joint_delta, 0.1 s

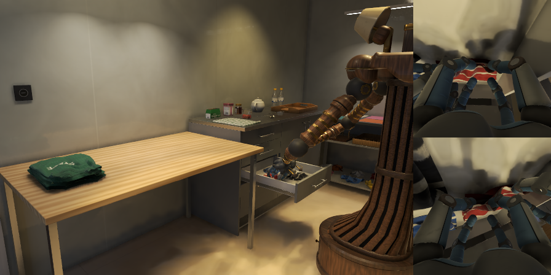R joints 44 50 -115 85 29 -31 19, 692 -13 525, 46 44 -77, 44 64 63, 46, tips 0 -33 179, 32 0 179, 0 33 179, -33 0 179. L joints 49 44 -114 95 11 -63 28, 660 94 527, 51 -3 -86, -60 70 -38, 46, tips 0 33 179, 33 0 179, 0 -32 179, -33 0 179. Torso joints 250. Base. Camera -445 1946 1319, 68 -69 -22, -71 -70 0

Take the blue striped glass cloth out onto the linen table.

R517494493520486489504501t500500500i500500500m500500500r500500500 L511501487516494491508501t500500500i500500500m500500500r500500500 B500500500
